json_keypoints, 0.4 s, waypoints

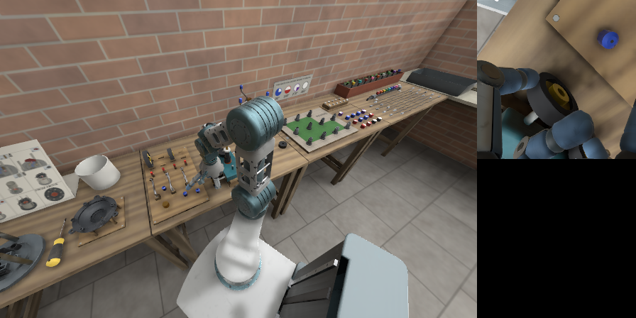R 365 -214 909, 8 -6 -99, 88 -46 10, 62, tips 0 -40 156, 126 0 136, 0 41 158, 24 0 98. Base. Head -54 46. Camera -13 98 1558, 40 -56 -72, -81 -59 0
{"arm": {"points": [355.3, -206.3, 1028.1, 329.4, -195.5, 904.5, 401.5, -232.8, 913.0], "thumb": [0.0, -40.0, 156.5], "index": [126.1, 0.0, 135.8], "middle": [0.0, 40.7, 157.8], "ring": [23.5, 0.0, 98.2]}, "base": [0.0, 0.0, 0.000], "head": [-0.946, 0.810]}

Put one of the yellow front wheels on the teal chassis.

{"arm": {"points": [349.7, -216.2, 1027.7, 330.0, -208.6, 904.9, 389.4, -239.4, 911.9], "thumb": [0.0, -30.3, 153.6], "index": [125.8, 0.0, 136.1], "middle": [0.0, 23.0, 152.2], "ring": [23.5, 0.0, 98.1]}, "base": [0.3, 0.0, 0.000]}
